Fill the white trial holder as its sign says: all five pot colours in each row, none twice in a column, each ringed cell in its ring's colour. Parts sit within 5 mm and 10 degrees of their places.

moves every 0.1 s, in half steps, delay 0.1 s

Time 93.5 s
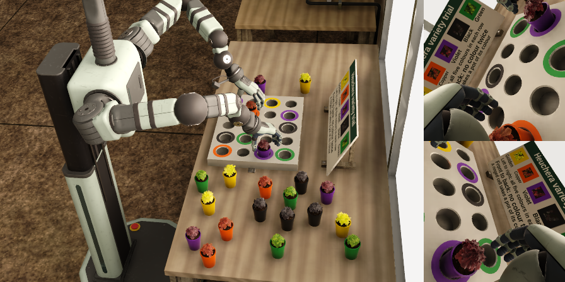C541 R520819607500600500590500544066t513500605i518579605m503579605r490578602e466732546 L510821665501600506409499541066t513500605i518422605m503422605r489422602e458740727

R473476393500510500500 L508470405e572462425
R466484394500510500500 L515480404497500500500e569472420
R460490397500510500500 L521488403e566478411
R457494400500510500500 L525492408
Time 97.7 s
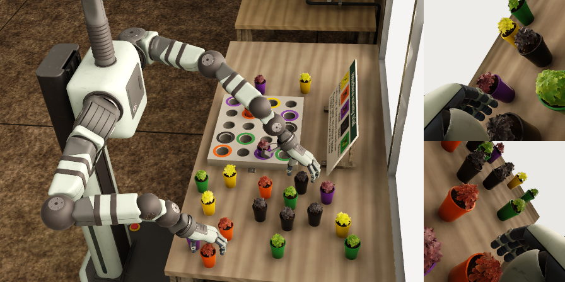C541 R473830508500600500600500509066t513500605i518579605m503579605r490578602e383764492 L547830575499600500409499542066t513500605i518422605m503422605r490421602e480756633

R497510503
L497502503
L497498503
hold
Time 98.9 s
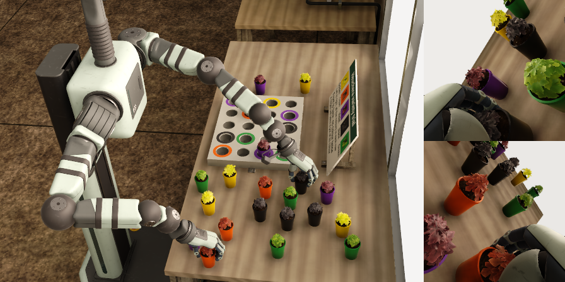C541 R473833508500600500600500509040t513513605i518565605m503565606r490564602e383764492 L547834575499600500409500542039t513488605i518436606m503435606r490436602e479758632

R497492503t500505499i500498500m500497499 L496494504t500496499i500505499m500503499r500506500
R497476503t500509499i500497500 L496482504t500492499
R500456506 L496464507
R503430514t500509499i499494499m500495499r500497500 L493444516t500490499i500505499m500504499r500502500
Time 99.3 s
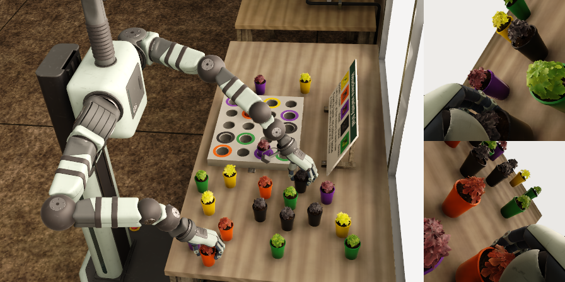C541 R473829508500600500600500509039t513514604i518565606m503565605r490561602e383764492 L547830576499600500409500542038t513488604i518437605m503436605r490441602e480755634

R509414528500498500500t500509499 L491432530500498500500
R518412551500494500500 L485432553500496500500e527442567
R527424573500490500500t500508499 L483442572500496500500e525444583
R535442590499490501500t500506499i500496499 L482454588500496500500e520450594
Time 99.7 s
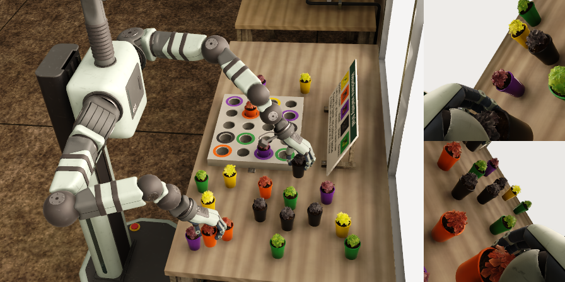C541 R476812517500600500599500513038t513513605i517564605m503564605r490558602e389755490 L545817585500600500408500540038t513488604i518438605m503437605r490443602e485742648

R538460598499490501500 L479468594500494500500
R538474601500488500500t500507499i500497500m501497500 L479478597500494500500
R538484604501488499500t500508499 L480486598500494500500
R540490605501488499500t500509499i500496500 L482492596500494500500
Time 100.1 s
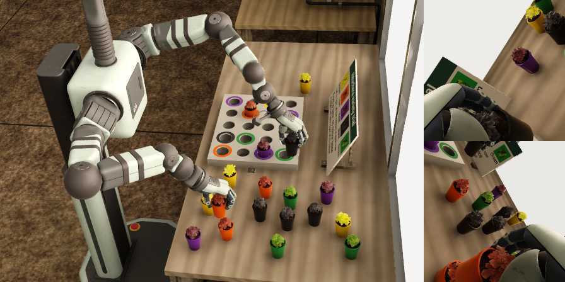C541 R484806538499600500598501521039t513513604i518564605m503564606r490558602e409733493 L541812605500600500407501536038t513488604i518438605m503437605r490443602e487734669

R540494605501486499500m500496499 L483496598501494501500
R541496607500486497500m500495499e608460558 L485498599501494501500e487496585
R540498605499488499500t501509499i500495499e604470565 L485498599500494500500
R540498605500488500500 L485498599500494500500
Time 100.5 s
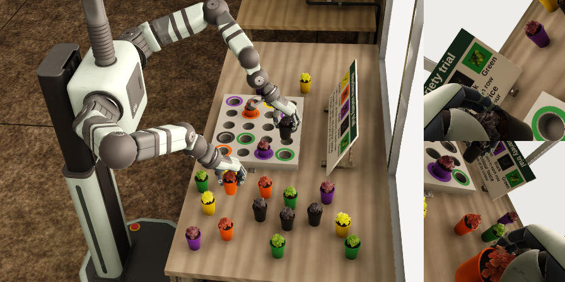C541 R493806560500600500595500530038t513513604i518564605m503564606r490558602e432722505 L538812625500600500405500532038t513488604i518438605m503437605r490443602e484732687

R538498607500488500500 L485498599500494500500
R540498605501488499500 L480498598500494500500
R540498605501488499500 L479498597500494500500
R540498603501486499500t500507500i499497500m500496499 L477498595500494500500
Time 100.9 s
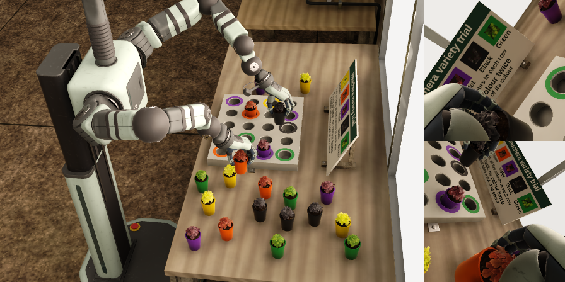C541 R501806582500600500592500538038t513513604i518564605m503563606r490558602e449718522 L534812645501600500404501528038t513488604i518438605m503437605r490443602e476732704

R540498603500486500500e559508582 L475500595501494501500
R540498603500488500500t500507499e554514585 L469500595501494501500t502490499i499506500
R540498603500488497500 L465498591500494500500
R538500601500488497500 L460498590500494500500
